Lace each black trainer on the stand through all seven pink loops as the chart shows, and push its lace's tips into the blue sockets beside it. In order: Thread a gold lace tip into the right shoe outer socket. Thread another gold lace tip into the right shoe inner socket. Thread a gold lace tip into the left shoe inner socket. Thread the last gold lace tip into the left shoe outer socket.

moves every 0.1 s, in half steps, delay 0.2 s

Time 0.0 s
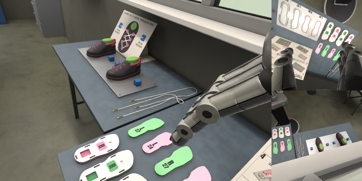C536 R541542278500600500420500561152t500408676i530590678m500590678r470590678e451469238

hold
Ri500503499r500503499
Ri500513494r500513494
Ri500520490r500520490
Ri500528483r500528483
Ri500522485r500522485
Ri500512490r500512490
Ri500506494r500506494
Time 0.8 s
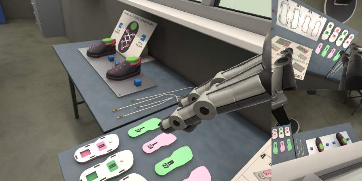C536 R541542278500600500420500561152t500407676i530618663m500590678r470618663e451469238

Ri500504496r500504496
Rt500501500i500505495m500499500r500505495
R500512496t500509500m500491500
R501528490498502502500t500512500m500488500
R504556478496506504500t500511500m500489500
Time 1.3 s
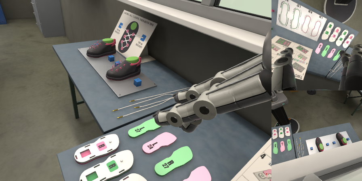C536 R541543277500600500420500560152t500410676i530620661m500587679r470620661e451469237

R506588468496508506500t500509499m500490499
R507608461497510508500t500508499m500489499
R507614459495510508500t500507500m500489500e542542473
R507614459495510508500t500506500m500488500e542546473
R507610459494510506500t500507500m500487500e540546477
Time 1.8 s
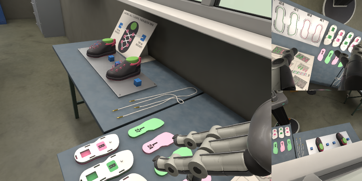C536 R543568268493600496426497567120t500425676i530619662m500568678r470619662e459477232

R504590468494506504500t500508500m500488500
R502560478496504502500t500508500m500488500
R501530490t500509500m500488498
R500510496t500509499m500488493
R500502498500500500500t500510500m500488488
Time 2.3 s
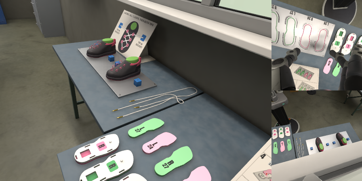C536 R544589261488599493430496571092t500435676i530619662m500550678r470619662e467486229

Rt500510500m500487485
Rt500510500m500489489
Rt500510499m500490494 B500500501
Rt500511492m500491498 B500500506
Rt500512487m500487499 B500500515
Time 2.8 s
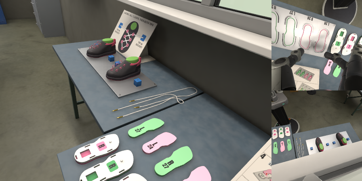C536 R544589261488599493430496571059t500448676i530619662m500531661r470619662e467486229

Rt500512483m500489499 B500500524
Rt500512488m500495500 B500500533
R500500502t500509493m500496500 B500500542
Rt500507498m500498500 B500500549
R498500502t500505500 B500500556
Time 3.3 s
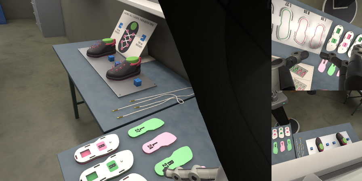C536 R542589276488599492423496563028t500467658i530619662m500519660r470619662e470486236

Rt500505501 B500500562
R498498502t500507501 B500500567
B500500572
Rt500506500 B500500575
R500500500t500505500 B500500577
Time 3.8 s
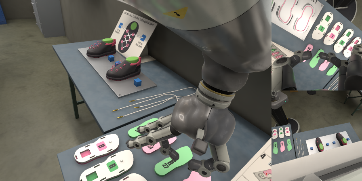C536 R531589313491599489410496542018t500475658i530619662m500517660r470619662e471486256

Rt500500499i500505495m500498499r500505495 B500500579
Rt500502498i500504497m500495498r500504497 B500500579
Rt500500499i500505495m500500501r500505495 B500500578
Rt500502499i500504496m500498499r500504496 B500500576
Rt500502501i500503497m500503501r500503497 B500500573
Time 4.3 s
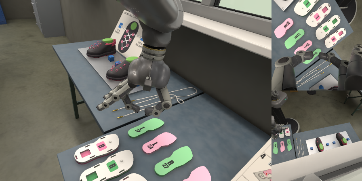C536 R507589351494599487401496513012t500479657i530621660m500514659r470621660e466486279

B500500569
B500500564
B500500558
B500500551
B500500544
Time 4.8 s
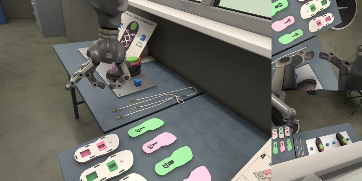C536 R477589377498599486401496487013t500481658i530624657m500517660r470624657e457486297

B500500536
R502500498500500500500 B500500527
B500500518
R502500500 B500500509
R502500500 B502500502
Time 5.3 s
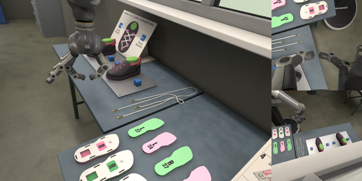C536 R461589387500599486403496475013t500481658i530624657m500517660r470624657e451486305

B507500500
B515500499
B522500499
B529500499
B535500500
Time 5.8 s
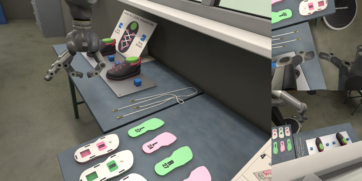C536 R458589393500599486403496474013t500481658i530624657m500517660r470624657e448486310

B542500500
B548500500
B553500500
B557500500
B560500500
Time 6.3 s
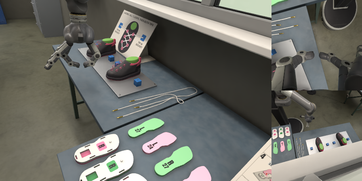C536 R449589415500599486403496474013t500481658i530624657m500517660r470624657e439486333

B564500500
B567500500
B569500500
B569500500
B570500499
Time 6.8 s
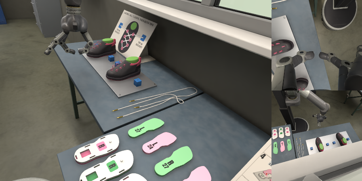C536 R434589449500599486403496474013t500481658i530624657m500517660r470624657e424486366

B569500499
B568500500
B566500500
B563500500
B559500500
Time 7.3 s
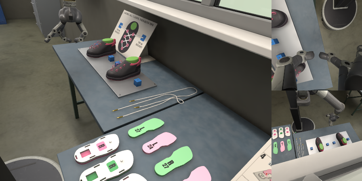C536 R420589484500599486403496474013t500481658i530624657m500517660r470624657e409486402

B555500500
B550500500
B544500500
B539500500
B533500500
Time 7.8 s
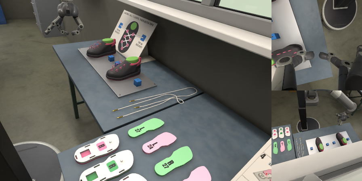C536 R408589511500599486403496474013t500481658i530624657m500517660r470624657e398486429

B526500500
B519500500
B511500500
B504500499
B501500496
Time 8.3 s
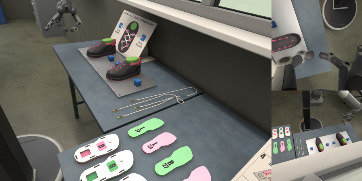C536 R403589523500599485403496474013t500481658i530624657m500517660r470624657e393486441

B502500489
B503500481
B505500473
R502498498 B506500465
B507500458
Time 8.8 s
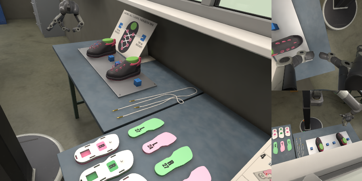C536 R410589521499599486402496480013t500481658i530624657m500517660r470624657e395486439

R502500500 B509499452
B510499446
B511499441
R500500498 B512499436
B513499431
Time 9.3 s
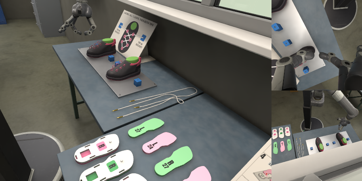C536 R433589508496599486400496499013t500481658i530624657m500517660r470624657e402486431

B513499427
B513499424
R500500498500502500500 B514499422
B515499421
B515499420
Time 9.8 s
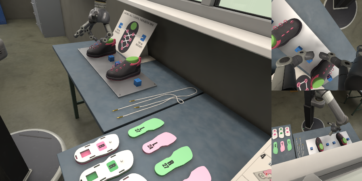C536 R461589482493599488404496528013t500481658i530624657m500517660r470624657e409486418

B514499420
B514499420
B514499422
B514499425
B513499428
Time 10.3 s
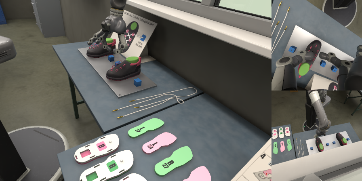C536 R482589447489599491418496557013t500481658i530624657m500517660r470624657e413486401

B513499431
B512499436
B510499441
R500498502 B509499447
B509499453
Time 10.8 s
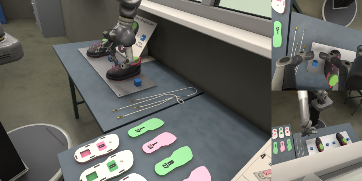C536 R490589414487599494435496576013t500481658i530624657m500517660r470624657e412486387

B508499461
B506499468
B504499475
R500500502 B503499482
R500500502500498500500 B502499489
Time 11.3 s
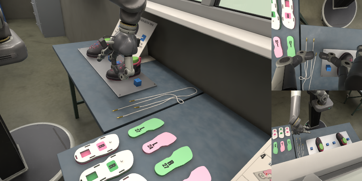C536 R491589395486599496447496585013t500481658i530624657m500517660r470624657e410486380

R500500502
hold
hold
hold
R500512504498496502500 B500500500
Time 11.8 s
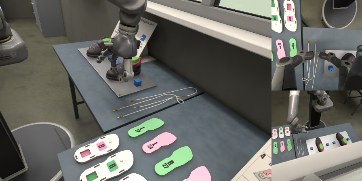C536 R491589393486599496448496585013t500481658i530624657m500517660r470624657e409486379

R500528506496490506500
R503556508493486511500
R503580510493482513500
R501592512493482513500
R501590508493486511500e549556507
